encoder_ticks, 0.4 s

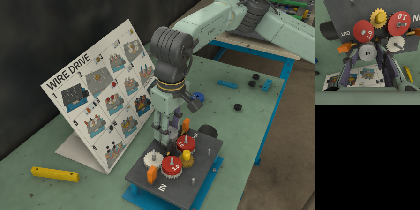R joints -1 110 -88 83 -70 94 -83, 630 396 946, 0 0 -100, 21 98 0, 47. Torso joints 613. Base. Camera 402 854 1467, 38 -66 -65, -87 -49 0
2035,3298,1044,2987,1246,3117,1099,47,613,0,0,2048

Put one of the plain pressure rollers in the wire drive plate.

2036,3289,1036,2995,1239,3107,1103,38,613,0,0,2048
